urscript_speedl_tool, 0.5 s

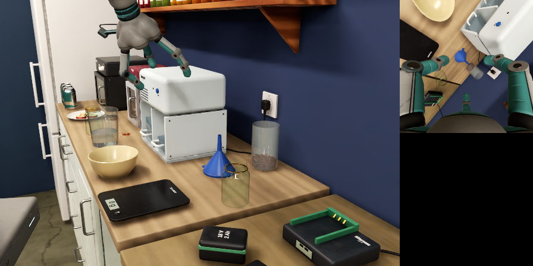R -129 148 1041, 26 86 44, 70 -48 53, 120, tips 0 -55 179, 48 28 179, -85 49 179. Camera 488, 0 30 95, 100 1 0

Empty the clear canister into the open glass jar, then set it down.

speedl(in_tool([-0.056, 0.037, 0.063, -0.08, -0.08, -0.70]), a=5)
rq_move(90)
set_thumb([0.000, 0.000, 0.000])
set_index([0.000, 0.000, 0.000])
set_middle([0.000, 0.000, 0.000])
